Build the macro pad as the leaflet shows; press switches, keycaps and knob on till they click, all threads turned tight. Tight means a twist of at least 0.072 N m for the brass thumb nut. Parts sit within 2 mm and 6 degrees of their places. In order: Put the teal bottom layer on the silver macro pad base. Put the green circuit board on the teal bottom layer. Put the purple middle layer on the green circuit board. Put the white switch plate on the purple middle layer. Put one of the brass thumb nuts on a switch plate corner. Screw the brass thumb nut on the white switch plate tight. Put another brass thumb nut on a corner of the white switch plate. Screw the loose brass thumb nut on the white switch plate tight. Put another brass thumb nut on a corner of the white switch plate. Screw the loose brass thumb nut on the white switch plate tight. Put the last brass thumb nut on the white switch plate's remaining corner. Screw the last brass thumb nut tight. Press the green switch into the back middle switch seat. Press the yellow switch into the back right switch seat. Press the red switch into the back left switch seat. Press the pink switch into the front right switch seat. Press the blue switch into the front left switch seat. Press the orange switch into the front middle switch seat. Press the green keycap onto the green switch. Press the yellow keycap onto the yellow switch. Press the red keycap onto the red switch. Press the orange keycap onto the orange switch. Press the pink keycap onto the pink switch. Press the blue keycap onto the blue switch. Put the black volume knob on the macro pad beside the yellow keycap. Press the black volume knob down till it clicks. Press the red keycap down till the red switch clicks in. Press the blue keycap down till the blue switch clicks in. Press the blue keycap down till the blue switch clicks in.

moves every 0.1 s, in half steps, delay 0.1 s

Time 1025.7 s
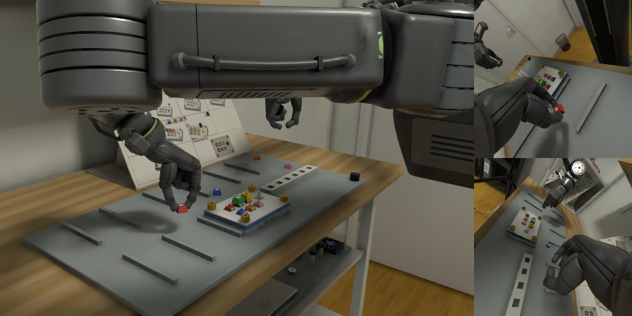C517 R527554481500600500414500449004t515527590i515552592m506536562r492534555l482533550e612481512 L479571418500600500411500455003t513472604i514450605m506464554r492467549l483468545e472505339

L550498536500584500500e490492604
L552498537500584500500e496472611
L550498534500584500500e505456621
L550498534500582500500e515446623
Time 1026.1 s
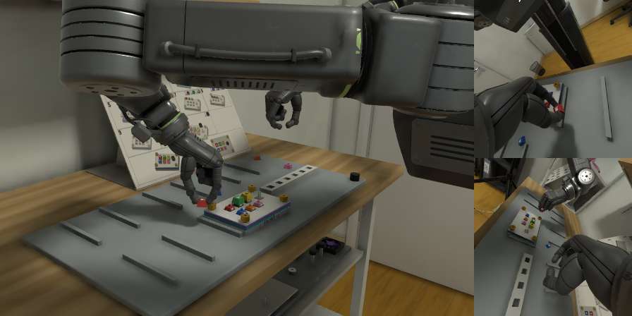C517 R527554481500600500414500449004t515527590i515552592m506536562r492534555l482533550e612481512 L488571424500600500400500504003t513472604i514450605m506464554r492467549l483468545e470504356

L548500534500582500500e523452621
L543500531500574502500e527464609
L538502526500564502500e531468594
L528508516500544500500e525482570
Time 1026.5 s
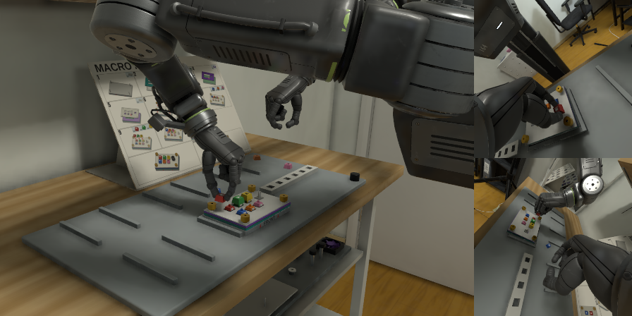C517 R527554481500600500414500449004t515527590i515552592m506536562r492534555l482533550e612481512 L496571430500600500413500549003t513472604i514450605m506464554r492467549l483468545e473495376

L519512508500528500500
L508512502500514500500
hold
L500502498
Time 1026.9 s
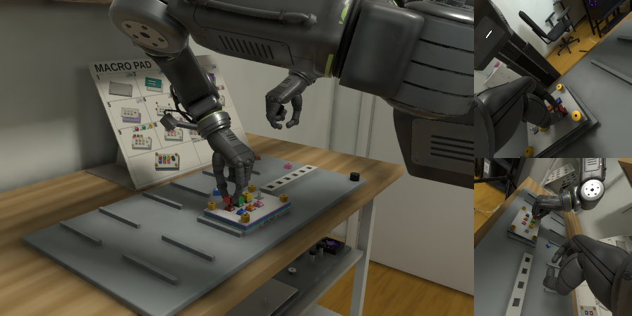C517 R527554481500600500414500449004t515527590i515552592m506536562r492534555l482533550e612481512 L499573432500600500422500563003t513472604i514450605m506464554r492467549l483468545e477493385

hold
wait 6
L500500498500496500500
L500502498500490500500
L500502498500486500500
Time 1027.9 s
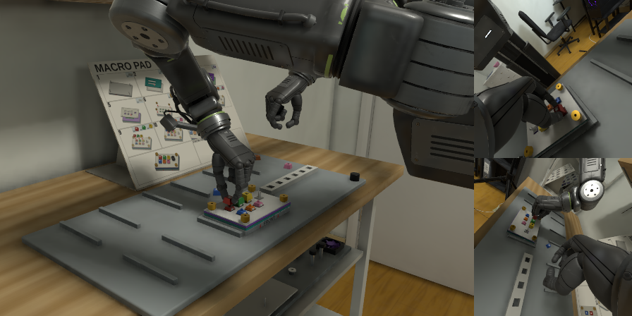C517 R527554481500600500414500449004t515527590i515552592m506536562r492534555l482533550e612481512 L499573432500600500422500562003t513472604i514450605m506464554r492467549l483468545e477493385

L501502496
L501502496
L502504498
L502504498
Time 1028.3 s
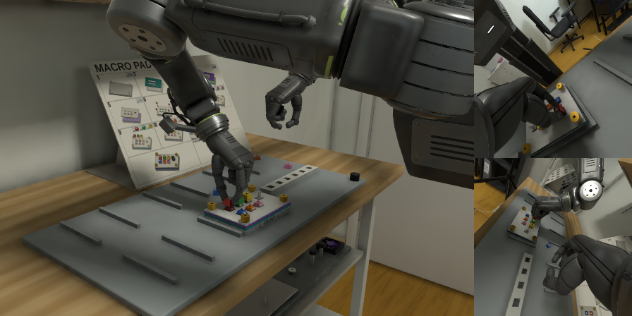C517 R527554481500600500414500449004t515527590i515552592m506536562r492534555l482533550e612481512 L499574432500600500419500558003t513472604i514450605m506464554r492467549l483468545e476494384

L502504498
L500502498
hold
L500500498
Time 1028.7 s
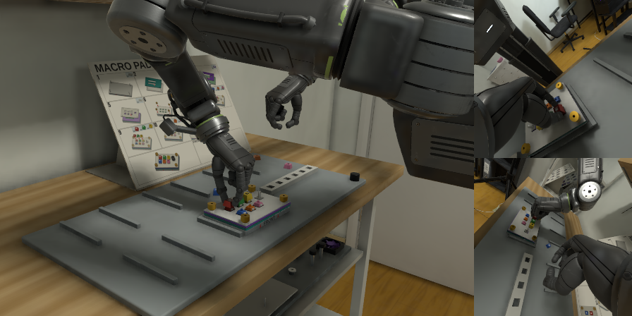C517 R527554481500600500414500449004t515527590i515552592m506536562r492534555l482533550e612481512 L499575432500600500419500558003t513472604i514450605m506464554r492467549l483468545e476494384

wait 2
L500502498
L500504498
L500508498
L500510498
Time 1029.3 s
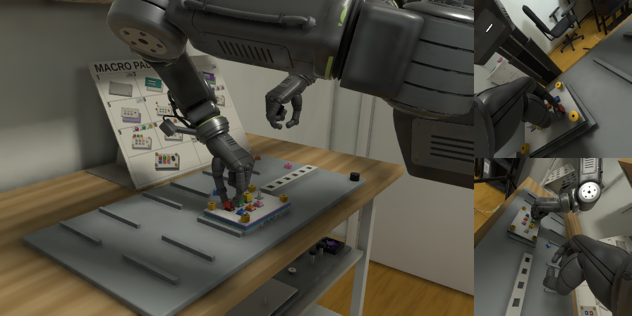C517 R527554481500600500414500449004t515527590i515552592m506536562r492534555l482533550e612481512 L499575432500600500419500558003t513472604i514450605m506464554r492467549l483468545e476495384

L500514498
L500516498
L500518498
Ll500501500
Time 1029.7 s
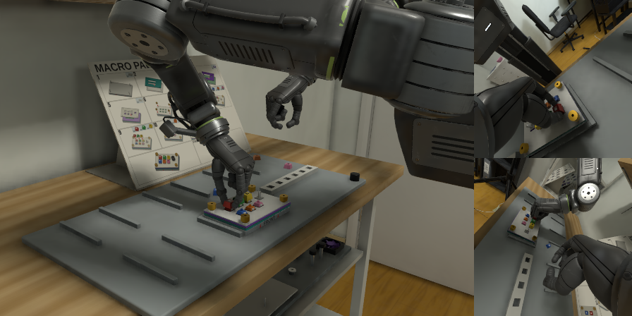C517 R527554481500600500414500449004t515527590i515552592m506536562r492534555l482533550e612481512 L499576432499600500419500558003t513472604i514450605m506464554r492467549l483468545e476495385

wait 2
Rt500499501i500502502
Rt500494507i498509509 Lt501493498i501507498
Rt500483514i497523514
Rt499470513i498531510
